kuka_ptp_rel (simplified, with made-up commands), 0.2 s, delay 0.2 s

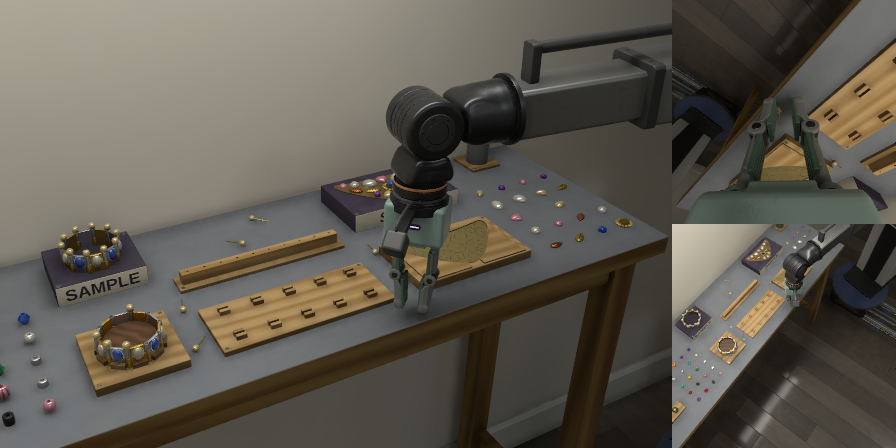R joints -2 88 146 147 3 -86 127, 808 34 896, 2 5 -100, 82 -58 -1, 18. Torso joints 662. Base. Camera 1119 754 1447, -24 -83 -50, -96 28 0

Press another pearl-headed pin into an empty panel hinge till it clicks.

; hold
